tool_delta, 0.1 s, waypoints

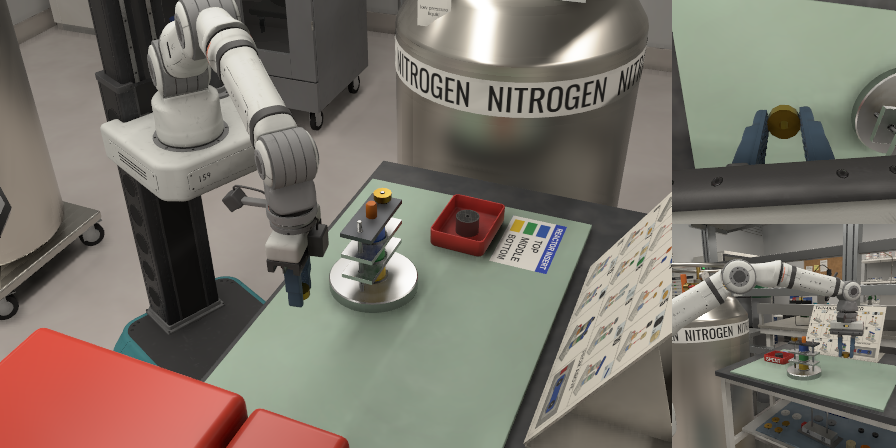R -91 766 936, 0 100 1, 26 -1 97, 29. Base. Camera 900, -3 57 82, 100 5 0

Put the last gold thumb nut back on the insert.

R496522480500500482488 B499500499
